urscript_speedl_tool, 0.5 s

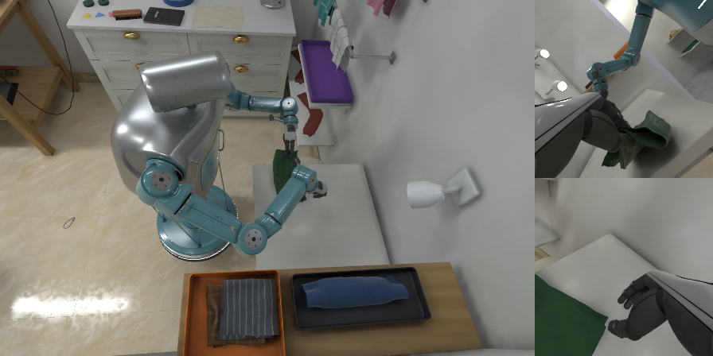R 252 1005 528, -18 98 12, 98 17 6, 33, tips 15 23 125, 21 71 126, 4 71 125. L 167 999 709, 3 82 -57, -5 57 82, 0, tips 14 -36 125, 20 -49 125, 5 -47 126. Base. Camera 1079, 7 86 51, 100 -8 0

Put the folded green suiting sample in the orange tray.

speedl(in_tool([0.000, 0.000, 0.000, 0.00, 0.00, 0.00]), a=5) # right
rq_move(168) # right
set_thumb([0.000, 0.000, 0.000]) # right
set_index([0.000, 0.000, 0.000]) # right
set_middle([0.000, 0.000, 0.000]) # right
speedl(in_tool([0.001, -0.107, -0.084, -0.49, 0.00, 0.00]), a=5) # left
rq_move(255) # left
set_thumb([0.000, 0.000, 0.000]) # left
set_index([0.000, 0.000, 0.000]) # left
set_middle([0.000, 0.000, 0.000]) # left
set_base([0.000, 0.000, 0.000])
